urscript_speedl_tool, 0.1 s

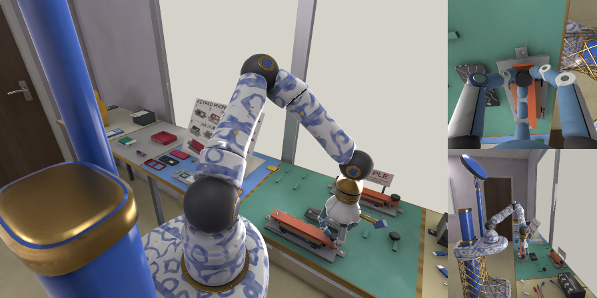R 315 567 479, 0 100 0, -97 0 -26, 22, tips 0 -18 145, 19 10 146, -16 9 146. Base. Camera 623, -1 48 88, 100 3 0

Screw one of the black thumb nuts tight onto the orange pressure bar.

speedl(in_tool([0.000, 0.002, 0.019, -0.01, 0.00, 0.04]), a=5)
rq_move(241)
set_thumb([0.000, 0.000, 0.000])
set_index([0.000, 0.000, 0.000])
set_middle([0.000, 0.000, 0.000])
set_base([0.000, 0.000, 0.00])
